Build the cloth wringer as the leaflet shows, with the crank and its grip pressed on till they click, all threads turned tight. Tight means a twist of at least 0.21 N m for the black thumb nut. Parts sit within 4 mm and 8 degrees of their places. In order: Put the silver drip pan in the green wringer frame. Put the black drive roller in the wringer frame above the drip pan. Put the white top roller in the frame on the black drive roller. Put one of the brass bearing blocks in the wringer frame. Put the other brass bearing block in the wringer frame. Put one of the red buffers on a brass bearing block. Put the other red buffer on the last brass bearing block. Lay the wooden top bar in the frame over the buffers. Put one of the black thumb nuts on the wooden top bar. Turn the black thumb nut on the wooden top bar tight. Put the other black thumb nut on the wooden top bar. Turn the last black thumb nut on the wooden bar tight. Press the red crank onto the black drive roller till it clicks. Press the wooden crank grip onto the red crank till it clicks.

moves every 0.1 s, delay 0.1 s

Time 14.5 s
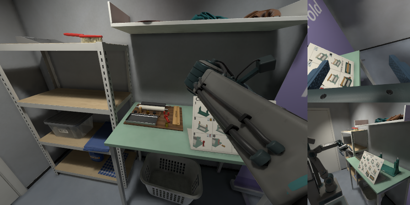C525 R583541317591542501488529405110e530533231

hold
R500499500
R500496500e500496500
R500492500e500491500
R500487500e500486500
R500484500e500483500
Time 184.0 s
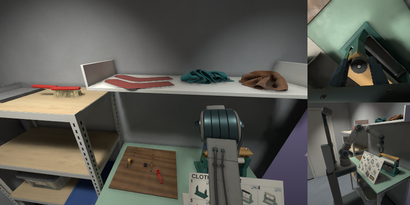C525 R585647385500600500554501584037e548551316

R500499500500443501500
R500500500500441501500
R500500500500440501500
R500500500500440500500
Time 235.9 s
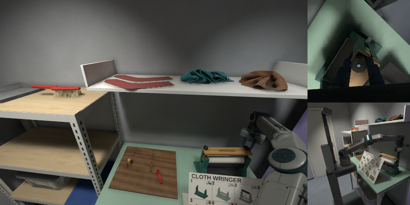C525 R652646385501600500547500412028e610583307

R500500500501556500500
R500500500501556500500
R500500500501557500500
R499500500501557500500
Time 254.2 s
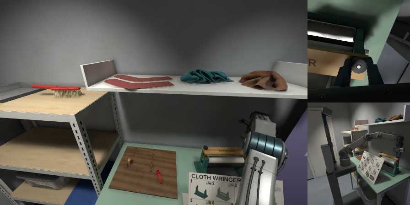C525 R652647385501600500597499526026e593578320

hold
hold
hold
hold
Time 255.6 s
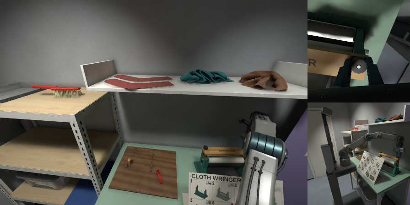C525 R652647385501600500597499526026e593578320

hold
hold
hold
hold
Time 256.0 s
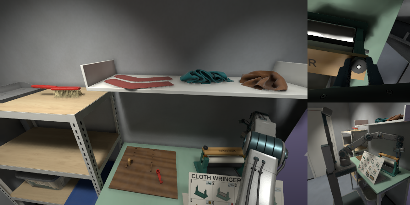C525 R652647385501600500597499526026e593578320

hold
hold
hold
hold
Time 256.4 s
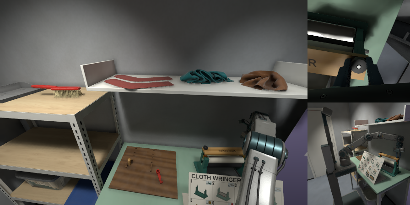C525 R652647385501600500597499526026e593578320

hold
hold
hold
hold
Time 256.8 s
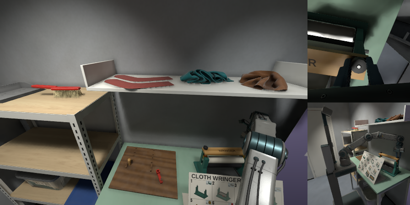C525 R652647385501600500597499526026e593578320

hold
hold
hold
hold
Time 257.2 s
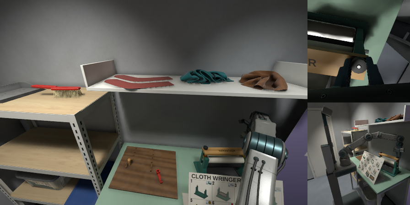C525 R652647385501600500597499526026e593578320

hold
hold
hold
hold
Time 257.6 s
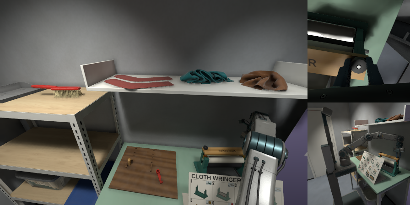C525 R652647385501600500597499526026e593578320

hold
hold
hold
hold
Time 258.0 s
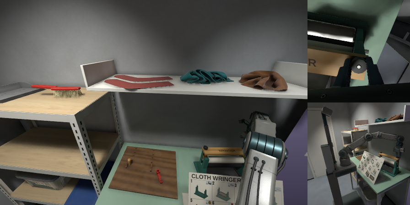C525 R652647385501600500597499526026e593578320

hold
hold
hold
hold
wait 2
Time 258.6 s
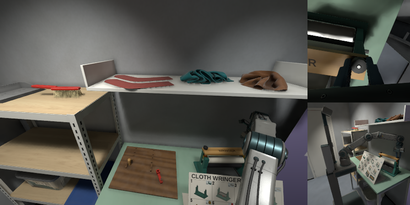C525 R652647385501600500597499526026e593578320

hold
hold
hold
hold
hold
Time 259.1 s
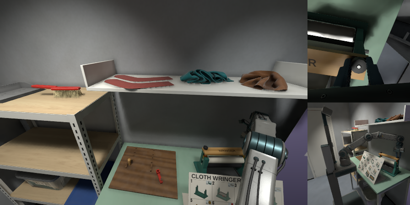C525 R652647385501600500597499526026e593578320

hold
hold
hold
hold
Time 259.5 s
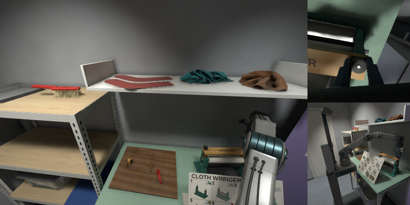C525 R652647385501600500597499526026e593578320

hold
hold
hold
hold
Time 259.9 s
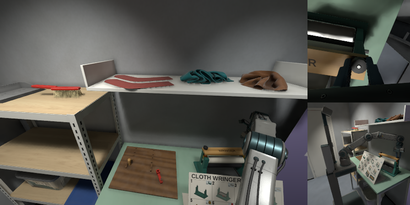C525 R652647385501600500597499526026e593578320

hold
hold
hold
hold
hold
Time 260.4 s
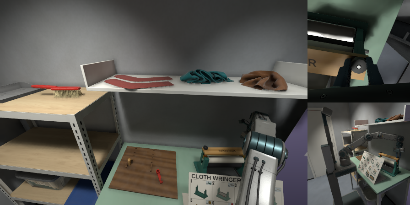C525 R652647385501600500597499526026e593578320

hold
hold
hold
hold
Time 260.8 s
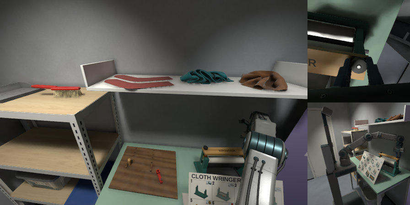C525 R652647385501600500597499526026e593578320

hold
hold
hold
hold
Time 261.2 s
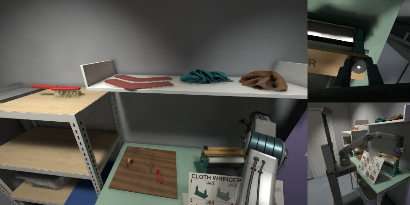C525 R652647385501600500597499526026e593578320

hold
hold
hold
hold
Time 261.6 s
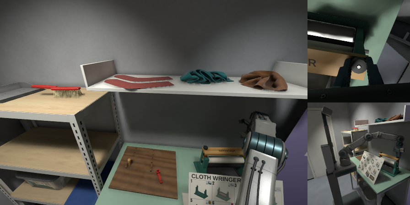C525 R652647385501600500597499526026e593578320

hold
hold
hold
hold
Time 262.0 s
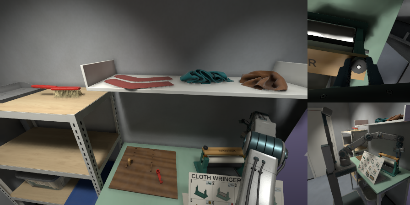C525 R652647385501600500597499526026e593578320

R499499501501500500516
hold
hold
R500495499
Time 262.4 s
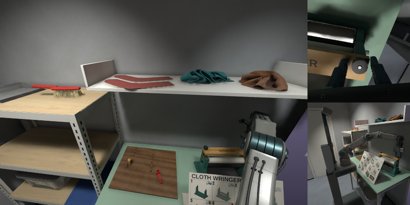C525 R652646385501600501597499526042e593577320

R500487499
R498481498501500499500
R496480496502500499500e496484490
R489482491505500497500e488466480
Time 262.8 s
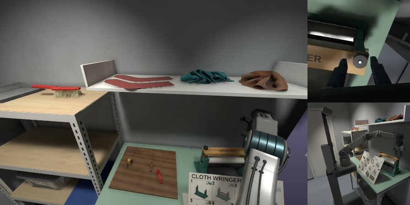C525 R651640385502600502597498526042e592573318

R482484483509501494500
R474491477512502493497
R470506473514505493500
R469522471514509495500
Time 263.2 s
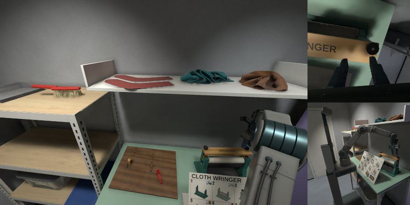C525 R641637376512598519597484520039e580551304

R468536473511512499497
R467546477508513504500
R468554486506511510500
R471554494505507512500
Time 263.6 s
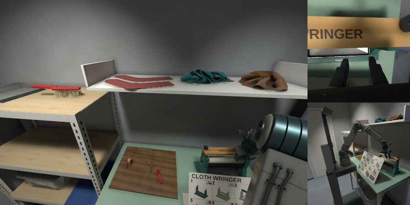C525 R627656367512595530599487501036e576546297

R476549501505502510500
R481541505504499507500
R488531508502499504500
R494523509501500502500
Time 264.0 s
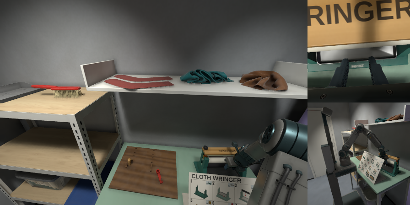C525 R619673368502594534600498499036e585553301

R497518510
R500514508
R501508505
hold
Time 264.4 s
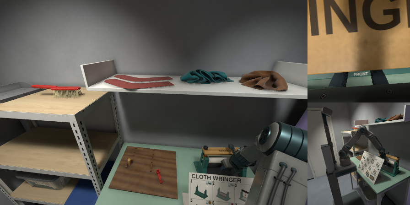C525 R618680371501594535600499499036e588557304

hold
R500499499
hold
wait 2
R501499500
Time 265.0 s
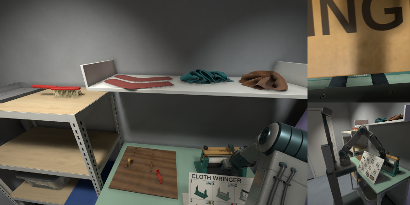C525 R619680371502594535600499499036e588557304

hold
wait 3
R500500501
R499500502500499500500
hold
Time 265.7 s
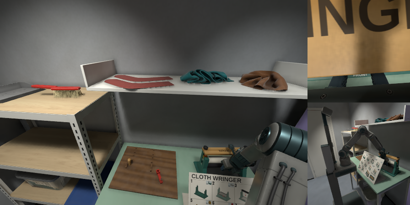C525 R619679372502594535600499499036e588557304

R500500502
hold
R500499502
R500498502
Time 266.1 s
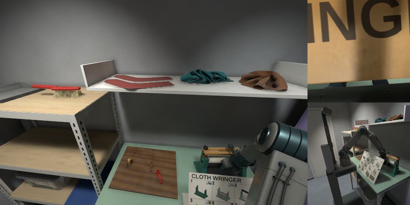C525 R619679372501594535600499500036e588558305

R500496502
R499496502
R499496503
R499497503
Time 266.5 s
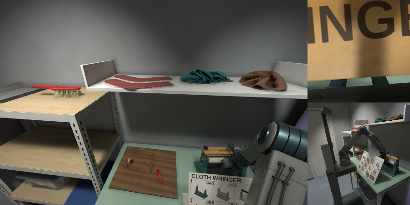C525 R619678372501594534600499500036e587557305

R499496503
R499496503
R499497504
R499498503
